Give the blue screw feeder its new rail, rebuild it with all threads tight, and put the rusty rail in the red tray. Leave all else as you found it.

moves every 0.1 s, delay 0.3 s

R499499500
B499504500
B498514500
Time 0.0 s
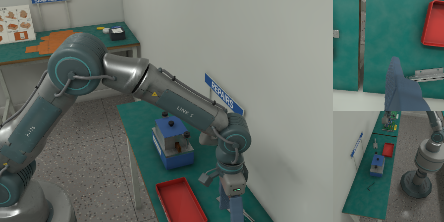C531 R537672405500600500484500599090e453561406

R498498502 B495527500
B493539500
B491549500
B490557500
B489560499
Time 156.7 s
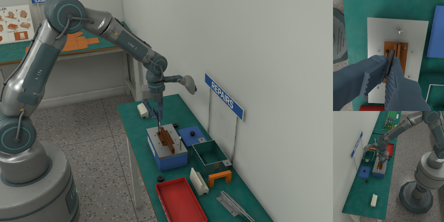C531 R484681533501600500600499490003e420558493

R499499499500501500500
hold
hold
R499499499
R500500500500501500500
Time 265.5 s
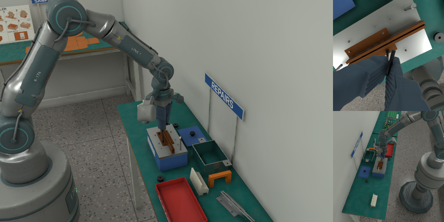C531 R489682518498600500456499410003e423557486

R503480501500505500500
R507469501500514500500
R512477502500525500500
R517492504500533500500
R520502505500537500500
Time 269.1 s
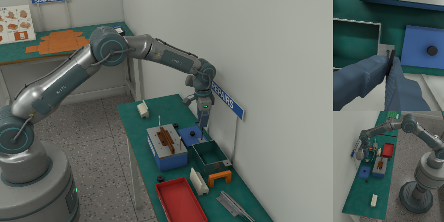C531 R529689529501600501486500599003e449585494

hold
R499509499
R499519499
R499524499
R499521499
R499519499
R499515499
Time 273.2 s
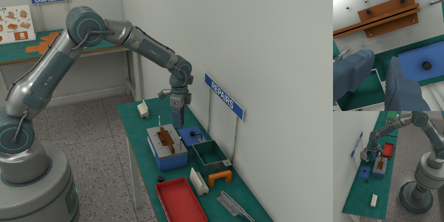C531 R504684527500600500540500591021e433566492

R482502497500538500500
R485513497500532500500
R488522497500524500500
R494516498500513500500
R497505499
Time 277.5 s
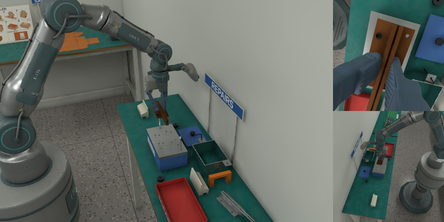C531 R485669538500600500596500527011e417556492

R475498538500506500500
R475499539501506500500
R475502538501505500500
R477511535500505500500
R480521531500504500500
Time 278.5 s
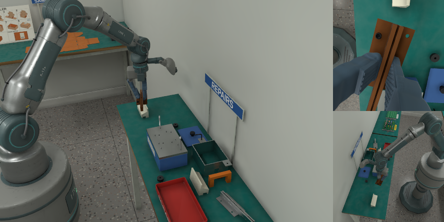C531 R463684575500600499600500509011e413565514

R499543498
R500541498
R499536498
R499521498
hold
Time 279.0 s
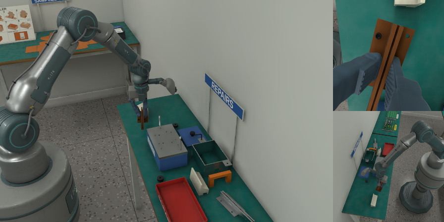C531 R463711575500600500600500509011e420577523

hold
hold
hold
hold
R499498499
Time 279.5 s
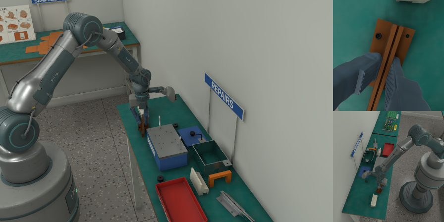C531 R463715575500600500600500509011e422580525

R499499499
R500501499
R500501499
R499501499
R499501499
R499501499
R499500499
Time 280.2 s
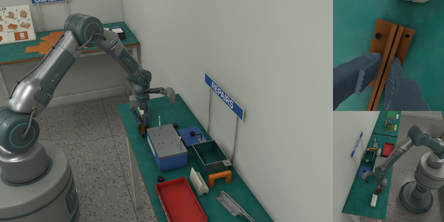C531 R463717575500600500600500509011e422581525

R499500499
R499500499
R500501499
R500500499
R499500499
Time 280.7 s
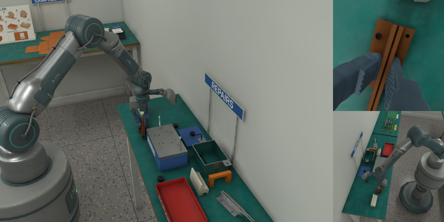C531 R463718575500600500600500509011e423582526

R499497499
hold
hold
hold
hold
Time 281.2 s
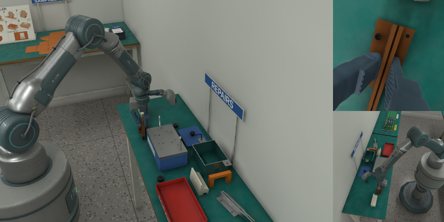C531 R463719575500600500600500509011e423583526

hold
R499499499500500500513
hold
hold
hold
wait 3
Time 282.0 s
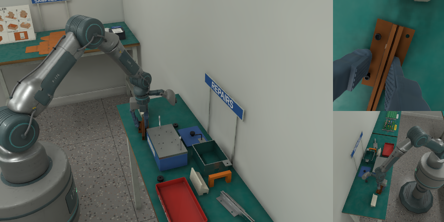C531 R463719575500600500600500509024e423583526

hold
R500497499
R501494499
R501486499
R500475499
R499459499
R499447499
R500442497500499500500
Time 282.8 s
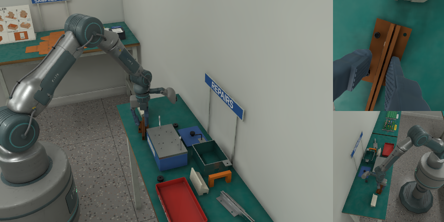C531 R464714575500600500600500509024e422580524

R503444494499496500500
R510450484499487500500
R518458473500477500500
R525473462500469501500
R530487456500465501500
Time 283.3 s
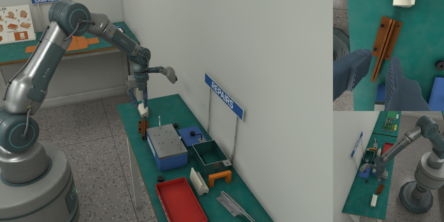C531 R466685572501600500598499518024e415565513

R531496454500463500500
R531499454500462500500
R531499454500462500500
R531498454500462500500
R531498454500462499500
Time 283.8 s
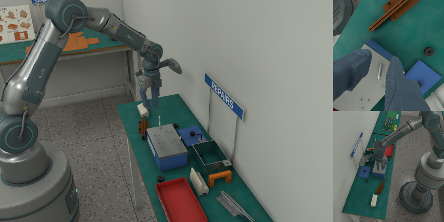C531 R481678550500600501567500574024e419560500

R531499454500462499500
R530499454499462500500
R531499454499462500500
R531499454500462500500
R531499454500462500500
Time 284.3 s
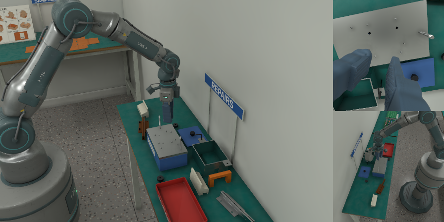C531 R499678524500600501501499600024e427561489

R531498454499462499500
R531498455499462499500
R531499455500462500500
R531499454500463500500
R531499454499463499500
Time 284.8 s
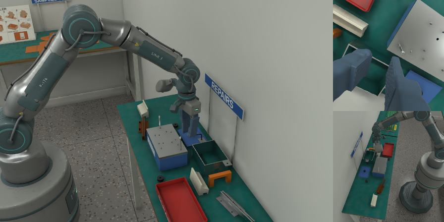C531 R516678499500600500434500575024e436565478

R530499455499462499500
R530499455499462499500
R531499455500462499500
R531501455500462499500
R530506456499463499500
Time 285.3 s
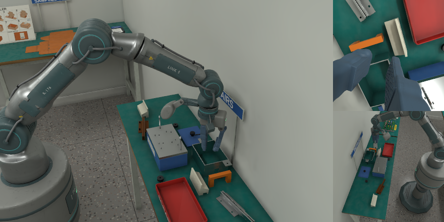C531 R533678474500600500401499514024e446573467

R527518461499467499500
R522532469499473499500
R513545481499483499500
R505552493499493499500
R500554500
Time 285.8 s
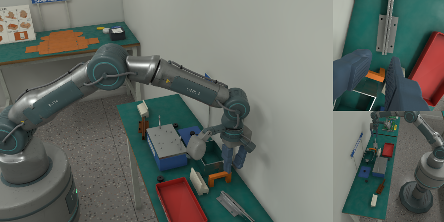C531 R548686452499600501413500451024e458590456

R499549502
R498529501
R498508501
hold
hold
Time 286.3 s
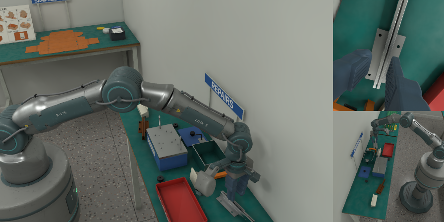C531 R550712449499600500416499446024e465604455

hold
hold
hold
R498499502
hold
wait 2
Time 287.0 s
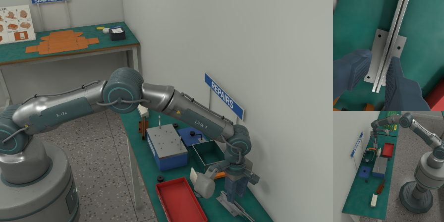C531 R550711450500600500416500446024e465603455

R498506500
R497514499501499500500
R497517499
R498514500500500500491
R499508502
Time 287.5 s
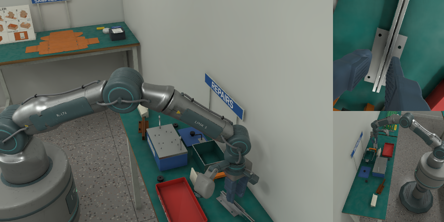C531 R549714450500600500416500446024e465605455

R501501502
hold
R499499501
R499499501500500500492
hold
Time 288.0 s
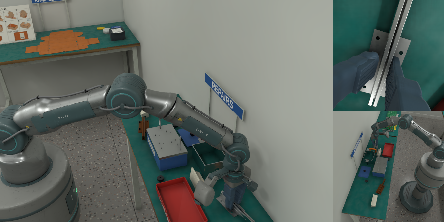C531 R550719450500600500416500445015e466608455

hold
hold
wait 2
R499480501
R499460501
R499447500
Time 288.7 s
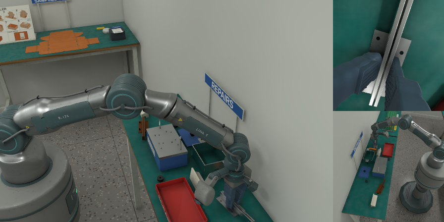C531 R550719450499600500416500446011e466608455

R498446500
R498446501
R498447502
R493450508
R487454515500501499500
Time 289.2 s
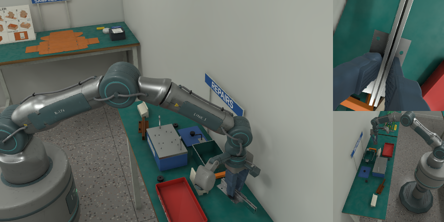C531 R550698450500600500416500445011e461595455

R478465525500503499500
R472476533500503500500
R469487537499503501500
R468494538500503501500
R467497539500504500500
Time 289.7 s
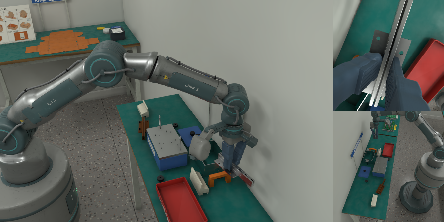C531 R543676458501600501415501448011e451578460

R466497538500504500500
R466497538500503500500
R467498538500503500500
R468497538500503501500
R467497538501504501500
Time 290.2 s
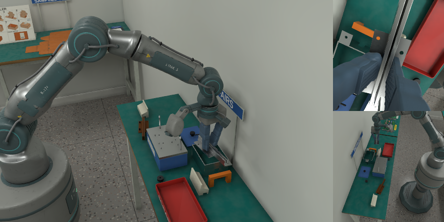C531 R526674479500600500411500454011e439566470

R467497538501504500500
R467497538500503500500
R467498537500503500500
R468499537500503500500
R468501537501503501500
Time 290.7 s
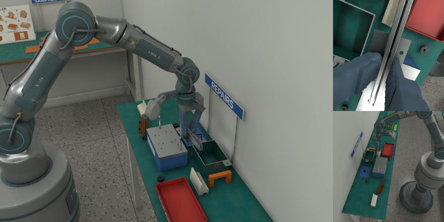C531 R508674500500600500408500460011e429559479

R469507535501503501500
R475520528500503500500
R483532519500502500500
R491540509
R497539502
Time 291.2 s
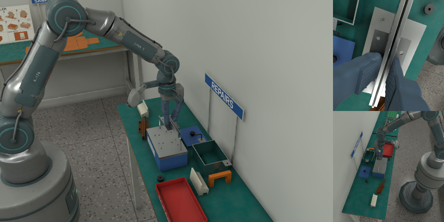C531 R492677521500600500406500466011e422557487

R499524499
R499506498
hold
hold
hold
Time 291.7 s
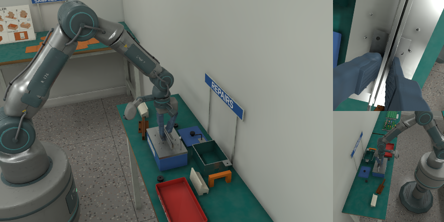C531 R489695525500600500406500467011e429563492

hold
R500498498
hold
R499497498
R499497498
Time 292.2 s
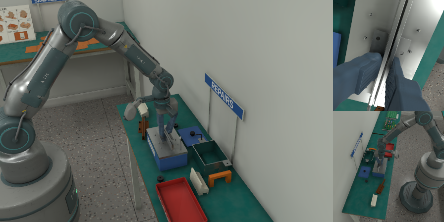C531 R489695525500600500406500467011e429563492

hold
hold
R500498499500501500500
R501498500
R501499500499501500500
R500500500
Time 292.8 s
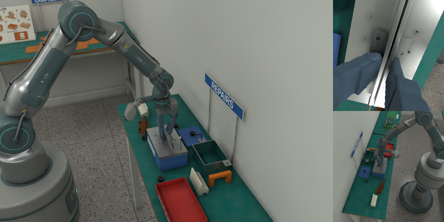C531 R489695524500600500405500468011e429563492

R499501499
R499501499
R499501499
R499501499
R499502499
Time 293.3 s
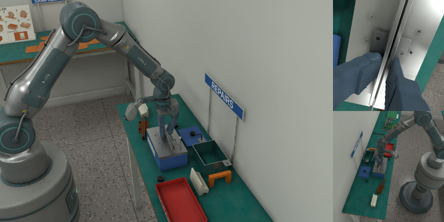C531 R490696525499600499405499468011e430564493

R499502499
R499501499
R499501499
R499502499
R500502499
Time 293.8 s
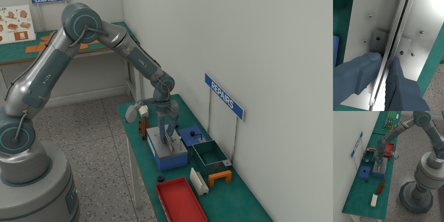C531 R490699525499600499405499468011e431566493

R499497499
hold
hold
hold
hold
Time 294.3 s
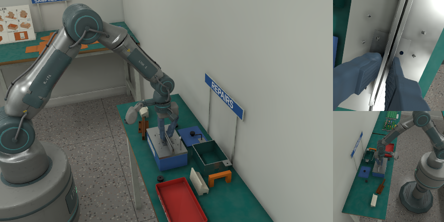C531 R489699525499600499405499468011e431566494

hold
R500498498500500500512
hold
hold
hold
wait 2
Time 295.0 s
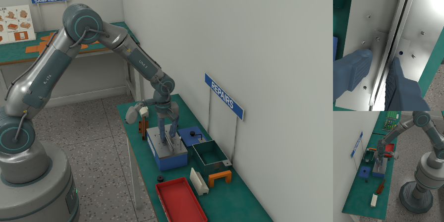C531 R490699525499600499405499468023e431566494

R499498499
R498496499
R498486499
R499476499501502500500
R505467500501509500500
R513465501500517500500
R521477502500527500500
R526493503501534500497
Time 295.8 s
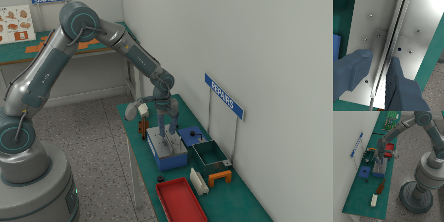C531 R490692525499600500404499471023e428562491

R528501503501537500500
R529501503500538499496
R528501504500538499500
R528501504501537499500
R529501503501537499500
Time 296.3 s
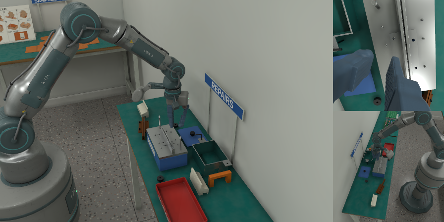C531 R503685526499600501404499528019e433567492

R529501503500538499497
R528501504500538498500
R527504504501536498500
R522514502501530499500
R516524501500522499500
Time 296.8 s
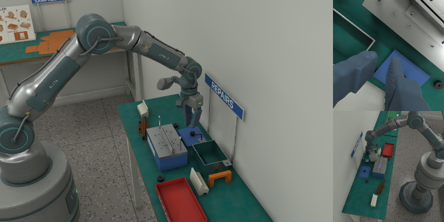C531 R519686529501600500447500585016e443577494

R508518500500512499500
hold
hold
hold
R500499499
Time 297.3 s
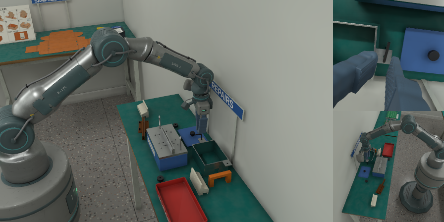C531 R528694530502600500487500599016e449586495

hold
R499502499
R499507500500499500500
R499512500500499501500
R500514499
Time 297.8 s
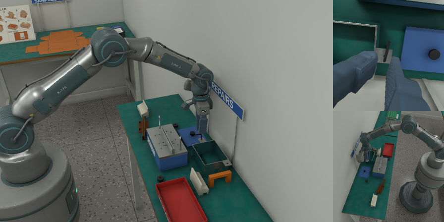C531 R528694530502600500486500599016e449586495

R499515499
R499514499
R499511498500500500493
R499505496
R500499496
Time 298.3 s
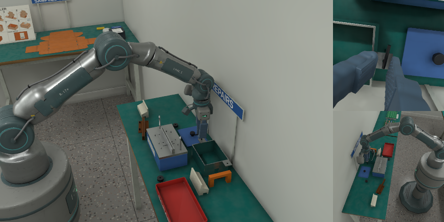C531 R528702530501600500485500599016e451591496

hold
hold
R499499499500500499491
hold
R499498498
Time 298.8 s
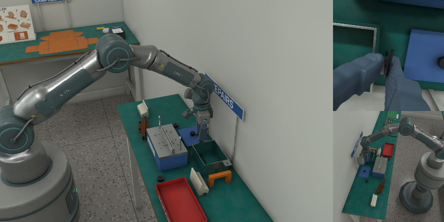C531 R529704529501600500485500599009e452591496

hold
hold
hold
hold
R499499499
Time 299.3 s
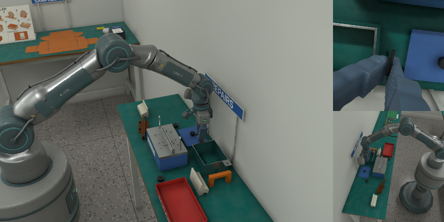C531 R528704529502600500485500599003e452591496

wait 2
R499485499
R499471499
R499465499
R499466499
R499467499
R499469499
R499481499
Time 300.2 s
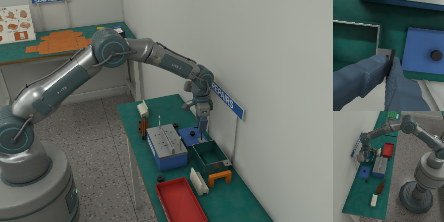C531 R528691529502600500485500599003e448585495

R499493499
hold
hold
R489492505500487500500
R479487513501475500500
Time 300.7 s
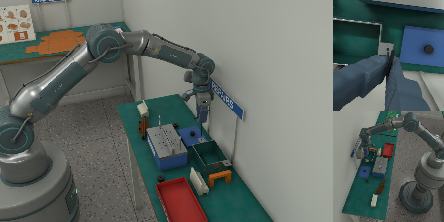C531 R529683529502600500485500599003e446582494

R473489518500468500500
R471496519500465501500
R471499519500464501500
R472499519500464501500
R471498519500464501500
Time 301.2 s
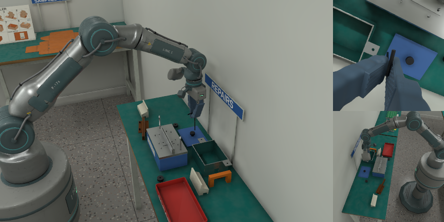C531 R518680536502600501443500582003e440575496

R471498520500464500500
R471498520500464500500
R471499519500464501500
R471499519500464501500
R471499519500464500500
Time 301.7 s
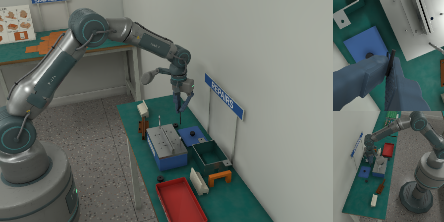C531 R503680548501600501404501527003e432570501

R471498519500464500500
R471497519500464500500
R471498519500464500500
R471499519500464500500
R471499519500464500500
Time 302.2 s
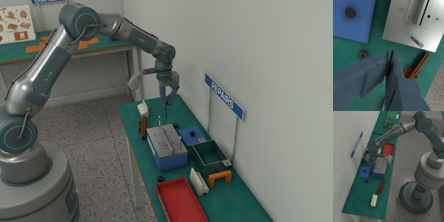C531 R488680559500600501409501459003e424567506

R472498519500464500500
R472498519500464500500
R471499519500465500500
R471500519501465500500
R471502519501464501500
